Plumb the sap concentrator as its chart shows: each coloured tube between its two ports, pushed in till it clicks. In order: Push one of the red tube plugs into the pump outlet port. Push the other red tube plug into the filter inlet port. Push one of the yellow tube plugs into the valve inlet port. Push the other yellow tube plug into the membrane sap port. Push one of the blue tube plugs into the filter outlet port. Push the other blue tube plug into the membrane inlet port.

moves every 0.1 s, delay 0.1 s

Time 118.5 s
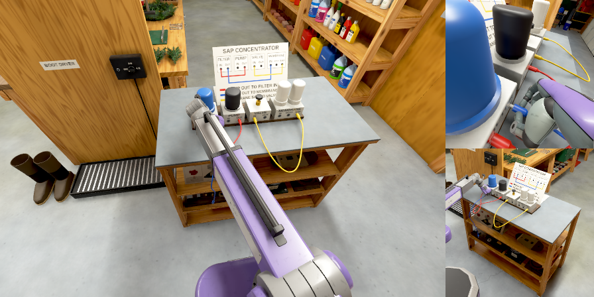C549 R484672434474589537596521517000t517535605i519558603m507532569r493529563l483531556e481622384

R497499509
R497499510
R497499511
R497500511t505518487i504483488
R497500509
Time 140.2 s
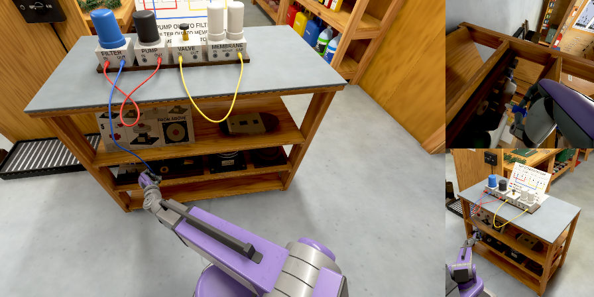C550 R416709384523541588403499525000t518534604i519557603m506535583r491530575l483531566e450674322

R498494494500502500500m500499496r500499496l501499496
R496488488500503500500m500499496r500499496l501499496
R494483484500504500500m500499496r500499496l500499496
R492480480500506500500t502513491m500499496r500499496
R492480480500506500500m500499496r500499496l500500498
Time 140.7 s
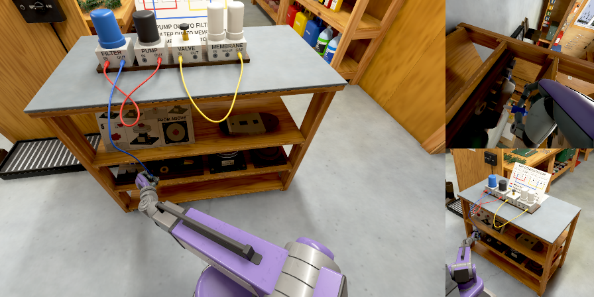C550 R414704379527541587405499530000t517535606i523557603m506533576r492529570l484530560e446669316

R492480479500506500500m501499496r500500496l500501498
R493480481500505500500
R494485485500504500500m500500497r500500497
R496490490500503500500
R498495495m500501498r500500497
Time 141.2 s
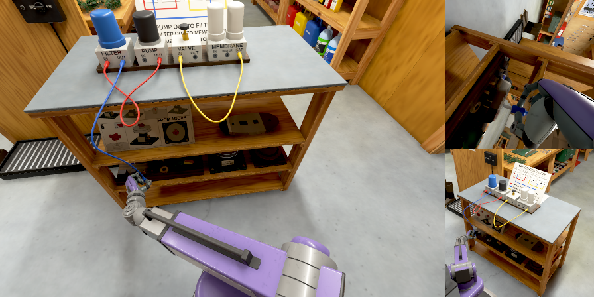C550 R411696371534541585407499538000t518535606i523557604m507532571r492528566l483531557e440662308

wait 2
R501499500
hold
Rt503513490
R501501501
R502503504500499500500
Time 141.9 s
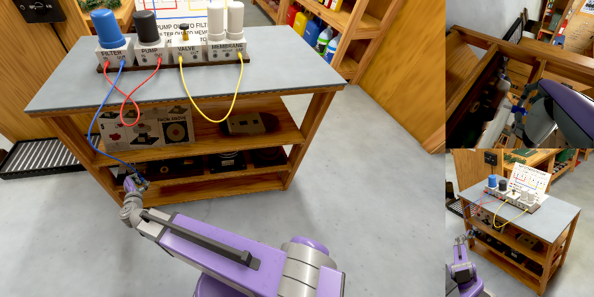C550 R410695370535541584408500539000t518535606i523557604m507533570r492528565l483531557e440662308

R504507508500497500500
R507512513500495500500
R508516516500493500500
R509518519500493500500
R509518518500493500500
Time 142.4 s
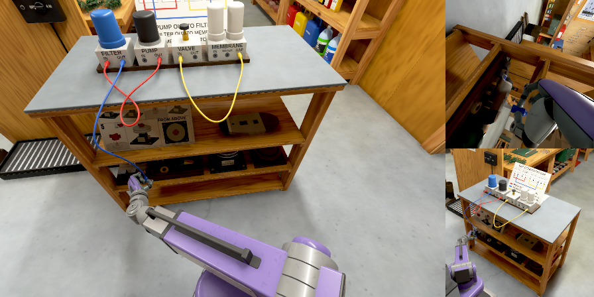C550 R413702376528541587405500531000t519535605i523557604m507533570r492528565l483531557e446668314

R508515517500495500500
R507513515500496500500
R505510513
R504507510
R502504507
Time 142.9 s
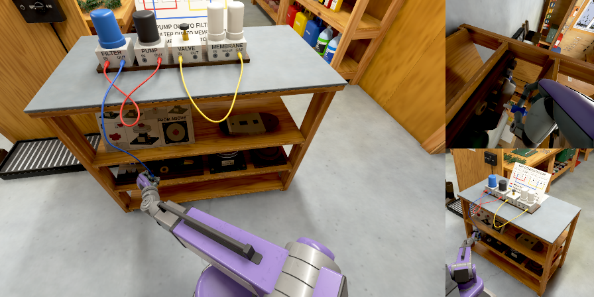C550 R415708383523541588403500525000t519535605i523557604m507533570r492528565l483531557e450673321

R502502504t503513490
hold
hold
hold
R500499500t501507496i498492496r500500499
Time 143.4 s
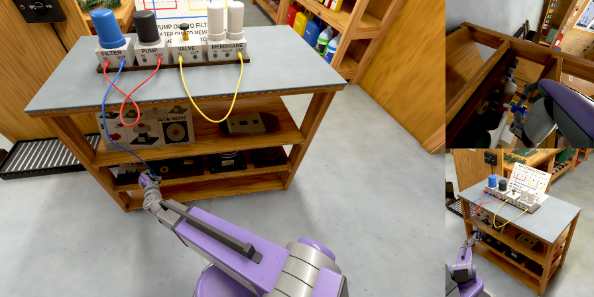C549 R416708387523541589403500525000t519535605i523557604m507533570r492528565l483531557e451673324

Rt499500500i500499500r500500501
Rt500499500i501501500r499500500
R500500500i501501500r500500499
Rt500498500i500501500r500500499
Rt500497500i499505501m500501507r500500503l500500505
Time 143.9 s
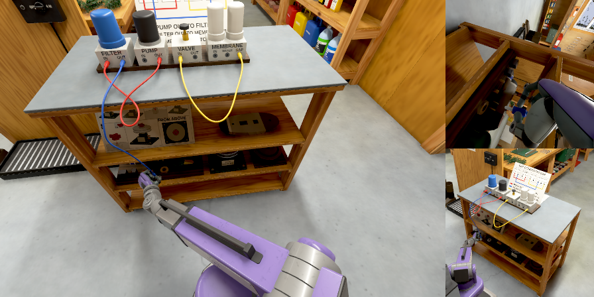C549 R416709387523541589403500525000t519535605i523558604m507533570r492528565l483531557e450673324

Rt499494500i497507501m499501511r500501506
Ri497507501m499502511l500501510
Rt499497499i496504500m499503510l500501506
Rr499502505
Rm500502505r499502505l500501502
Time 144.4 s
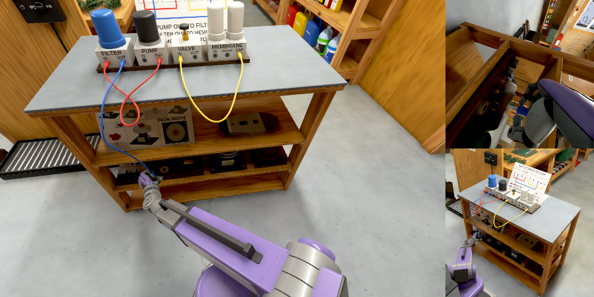C550 R416709384523541588403500525007t518529605i519566605m506535583r492529572l482531565e450674321

Ri499500500r499501503l500501502
Rr500501503l500501502
Rl500500504
R500497501501500498500l500500502
R500495503503500494500l500500503
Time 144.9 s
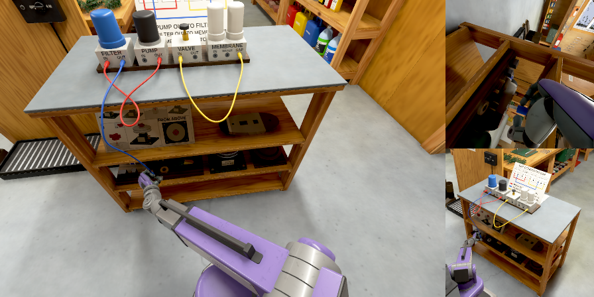C550 R416709384523540588403500525008t518529604i518566605m506536587r491531578l482532569e450674322

R499493504504500493500
R499493504
R499494503
R500496502
hold
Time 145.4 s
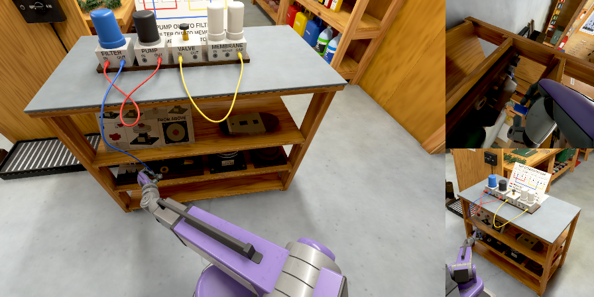C550 R415706386526536590404506526008t518529604i518566605m506536587r491532578l482532570e448672322

hold
Rt500504499i501496499
Rt500505499i501495499
Ri501495499
Ri500495499
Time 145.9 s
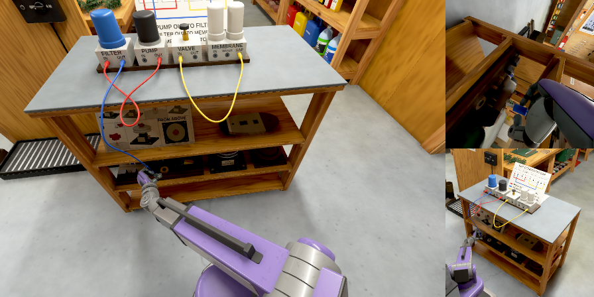C550 R415706386526536590403506526003t518532604i519563605m506536587r491532578l482532570e448672322

Ri500495499
Rt500502500
Rt500501499i501497498
Rt500505497i501494496m500498496r500499496l501500497
Rt501509495i502491494l501499496
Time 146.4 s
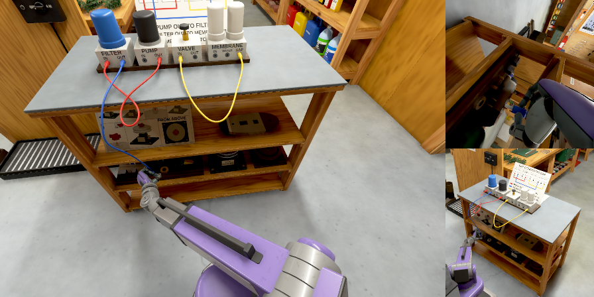C550 R415706386526536590403506526000t518533604i519559604m506536587r491532578l482532570e448672322

Rt501511495i502489494m500498496r500499496l502499496
Ri502489494m500498496r500499496l502499496
Rt501511494m500498496r500499496l501500496
Rt501512493m500499496r500499496l501499496
Rm500499496r500499496l501499496
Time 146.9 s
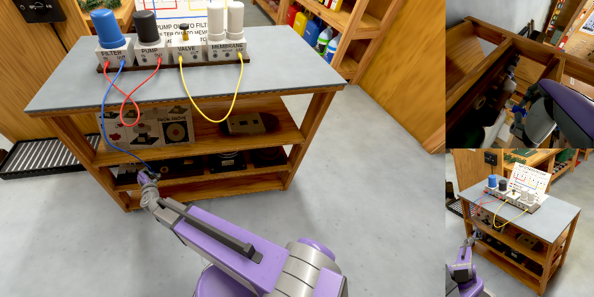C550 R415706386526536590403506526000t518535605i520557603m506533579r492530572l484531563e448672322

Rt501512492i501489493m500499496r500499496l501500496
Rm500499496r500499496
Rt501509495i501491495l500500499
R501499500501500500500t500503498i500497498m500500501r500500501l500500501
R501499500502500500500t500499500i499500500m500501503r500501502
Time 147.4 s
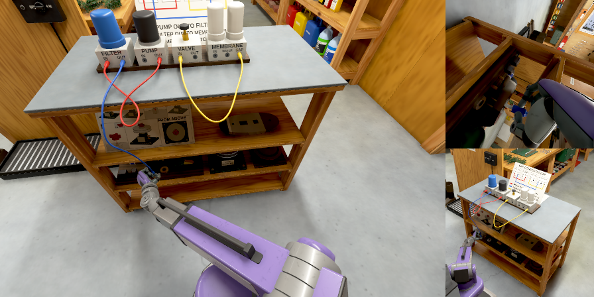C550 R415706386526535590403506526000t518535605i522557603m506532575r492529568l484530558e448672322

R501499500506500499500i498501500
R500499500510500497500t500498500i499501500l500500501
R500499499513499496500i500501500
R500499499514499496500t500497500i500503500
R500499499513499497500t500494499i499507501m500501503r500500502l500500503
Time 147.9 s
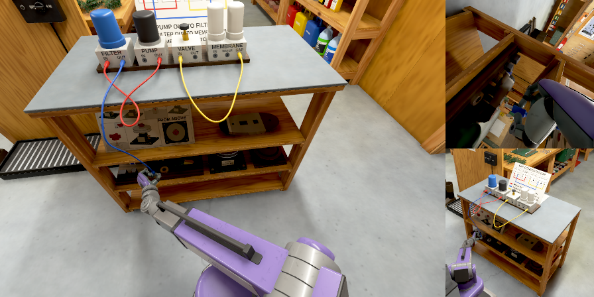C550 R416706386526521594404506526000t518533606i520559604m506533578r492530571l484530560e447678320

R500499500511499498500t500496499i498506501m500502506r500501503l499501506
R501499500507500499500t500498499m500502507r500500504l499500504
R501499500503500499500t500501499m500502506r500501503l499500503
Rr499501503l500501503
R500499500m500501502r499501503l500502506
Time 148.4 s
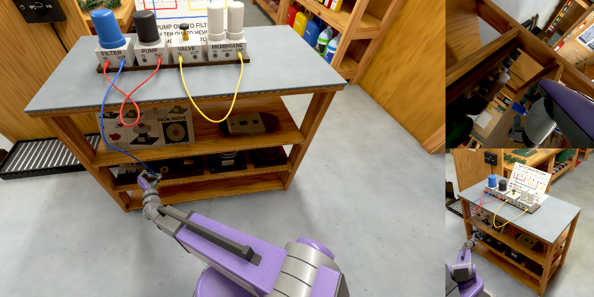C550 R415705386526509596404506526007t518529604i518566605m506535585r492530575l482530565e447683319

hold
Rl500501502
Rl500501502
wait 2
R500500501l500500501
R499500501t500502500i500498500
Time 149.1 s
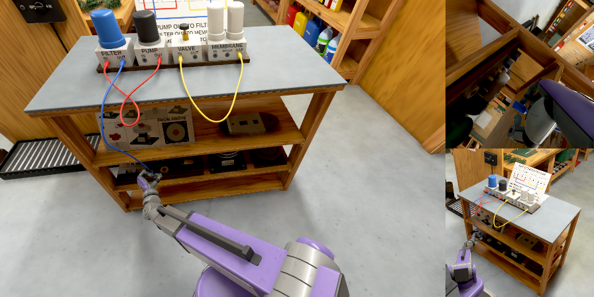C550 R415705386526509596404506526006t518530604i518566605m506536586r491531578l482532570e447683319

R499500501t499505500i500495499
hold
Rt500504500i501495499
Ri500496499
Rt500499499i500498499
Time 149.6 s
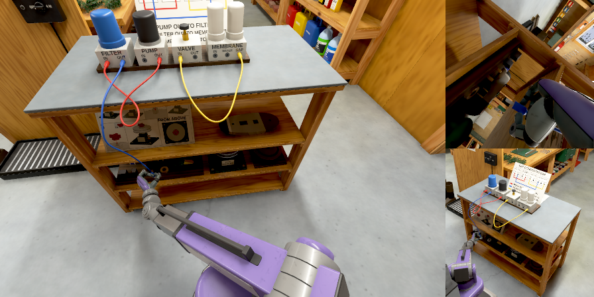C550 R415705387526509596404506526000t517534604i519561604m507536586r491531578l482532570e447683320

Rt501503497i501495497m500499497r500499496l501500498
Rt501509495i502491495m500498496l501499496
Rt501511495i502491495m500498496r501499496l502499496
Rt501511495i502489494m500498496r501499496l502499496
Rt501511495m500498496r500499496l502500496
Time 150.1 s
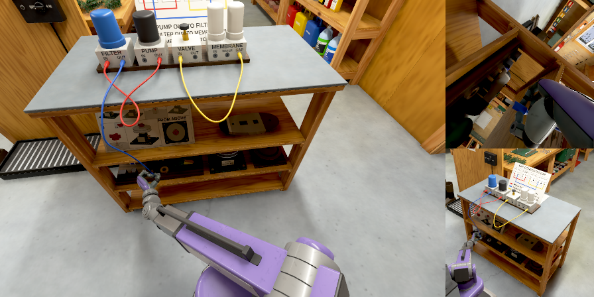C550 R415705387526509596404506526000t518536603i519559603m507533581r492530574l483531565e447683320

Ri502489494m500499496r500499496l501499496
Rm500499496r500499496l501499496
Rm500499496r500499496l500499496
Ri499488493m500499496r500499496
Rm500499496r500499496
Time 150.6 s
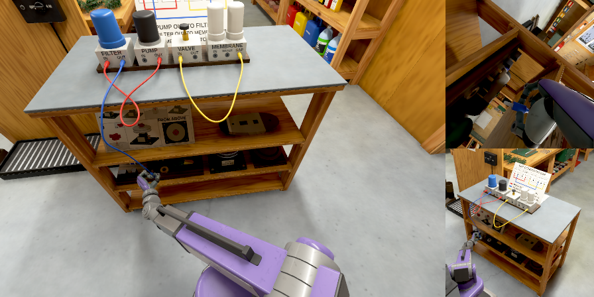C550 R415705387526509596404506526000t517537603i523559604m507532576r492529569l484530559e447683320

Rm500500496r500499496l500501499
hold
hold
R500496497498501501500t502510495m500501498r500501497l500500499
R498492492496502503500
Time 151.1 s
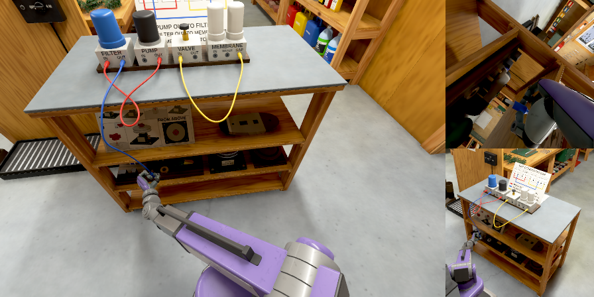C550 R415705386527510596404506526000t518537603i519559604m507532571r492528565l483531557e446682319

R496485485492504505500
R495478479489506508500
R493469475487509512500
R492461475488511517500
R492454478491514521500
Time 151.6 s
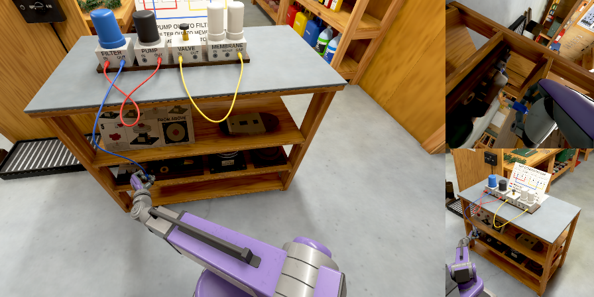C550 R412692375535533588408492539000t518537603i519559604m507533570r492529564l483531556e442666311

R494451483495516524500
R495448486498517526500
R496447487500517527500
R498448486501517527500
R500449484501518527500
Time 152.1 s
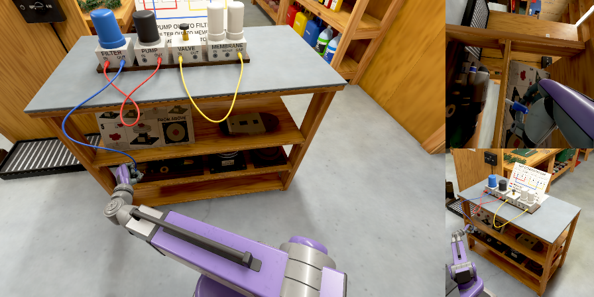C550 R410670368538551577430461560000t518537603i519559604m507533570r492529564l483531556e435646304

R501450482501518528500
R503451480501517528500
R505453479501517528500
R507453478501517528500
R508454478501518528500
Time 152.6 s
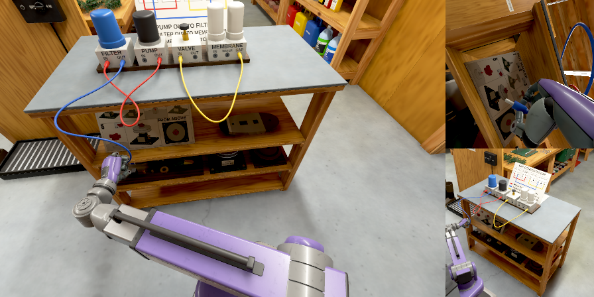C550 R411648358530568567475438574000t518537603i519559604m507533570r492529564l483531556e430627296

R511454481501518527500
R515453489501518527500
R520452498501518527500
R525450507500518528500
R529448514501518527500
